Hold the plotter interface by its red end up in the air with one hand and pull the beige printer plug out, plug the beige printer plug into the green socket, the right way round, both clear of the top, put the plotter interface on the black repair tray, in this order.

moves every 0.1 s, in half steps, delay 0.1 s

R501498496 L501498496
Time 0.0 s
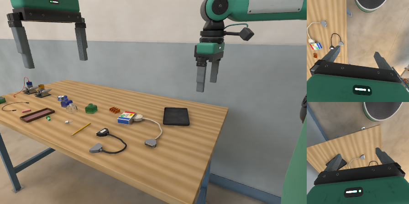C522 R539540384500600499443499418110e631484373 L444514350500600500443500418110e433475258

R501498498
R499500504501500502500
R495500515505500504500
R490500526508500507500
R486502538512500510500
R485504550515500513500
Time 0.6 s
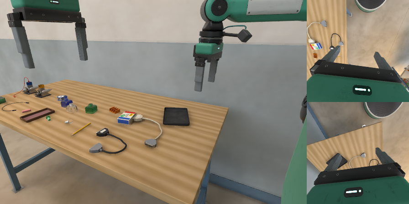C522 R537541389496600503443501418110e631486374 L444514350500600500443500418110e433475258

R483504562520498517500
R482502572524498518500
R481500582526498516500
R478500592531498516500e502532515
R479498602535496517500e501540517
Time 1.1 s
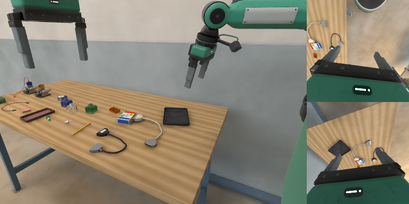C522 R532543409482596523443509418110e633493377 L444514350500600500443500418110e433475258

R481496609537494517500e502540515
R483494612542492515500e499542516
R483492616546490512500e497546518
R485488617550490509500e494548519
R485486612551488505500e492550520
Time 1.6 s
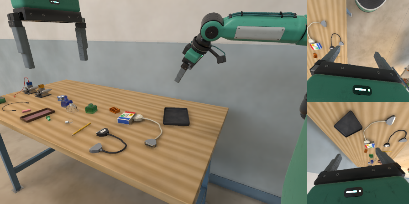C522 R527542440467578554447532421110e633505381 L444514350500600500443500418110e433475258

R484486608552484501500e487548521
R482486601556482496500e487552521
R477486589559480493500e483552522
R470488579560476487500e478550523
R463490566560474483500e476548524
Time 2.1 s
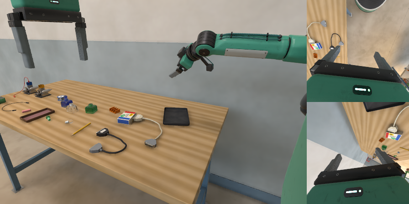C522 R521540468457545578461569439110e629517386 L444514350500600500443500418110e433475258

R455492551559472478500
R445494536561470473500
R437500521562466469500
R431506506560462466500
R427516492560462462500e463532520 Le503504505
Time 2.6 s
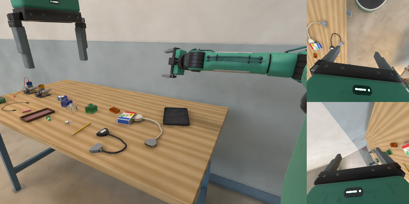C522 R506539480439513578496598480110e621528392 L444514350500600500443500418110e433475258

R424526481557460459500e460524521
R419530471558458455500e456522522
R424548467554458454500e456522520
R435556466550460453500
R442566464548462452500
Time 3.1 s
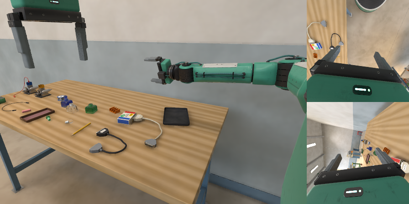C522 R486550474417508555532587536110e611533397 L444514350500600500443500418110e433475258

R452570465544464453500
R462574467539466453500e462510514
R471570472537468453500e463514512
R480572477535470454500e465510510
R489568482532472457500e465506510
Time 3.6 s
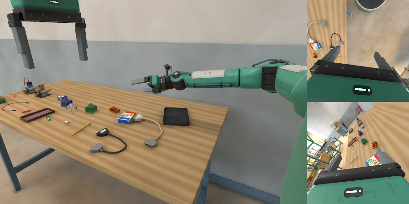C522 R474570466411531533544546577110e602536400 L444514350500600500443500418110e433475258

R495562488527476460500
R500556492524480463500
R504546495522482469500
R505538497519486472500
R506532500513488477500
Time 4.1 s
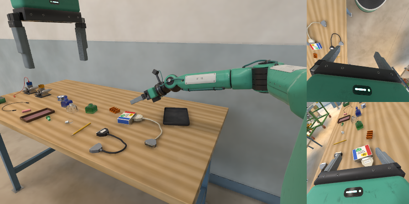C522 R474586464419553524536512593110e596536402 L444514350500600500443500418110e432474258

R504522499510492482500
R504514499508494486500
R505504497
R503500497
R501498496501500498500
